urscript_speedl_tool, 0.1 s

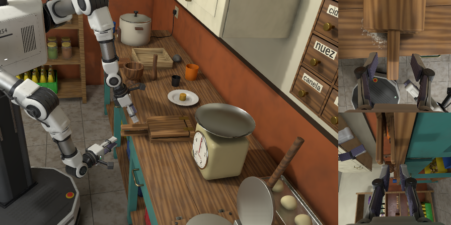R -159 911 1129, 55 0 84, 0 100 0, 19. L -74 805 1203, 44 89 9, 20 0 -98, 62. Camera 1754, 6 54 84, 99 -10 0

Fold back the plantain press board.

speedl(in_tool([0.003, -0.006, 0.111, 0.00, 0.00, 0.00]), a=5) # right
rq_move(205) # right
speedl(in_tool([-0.010, -0.003, 0.026, 0.00, 0.00, 0.00]), a=5) # left
rq_move(90) # left
